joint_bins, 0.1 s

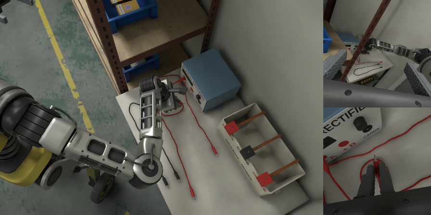R joints 5 69 -21 112 -143 82 87, 398 -459 72, 28 -38 -88, -82 -57 -1, 10. L joints 23 37 0 132 -68 67 -10, 330 85 395, 8 -99 -7, -94 -9 32, 110. Torso joints 409. Base. Camera 5 -599 1027, 34 18 -92, 45 -89 -1

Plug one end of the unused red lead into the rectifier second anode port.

133 125 124 122 129 120 112 0 128 128 128 128 128 128 128 255 128 128 128 128
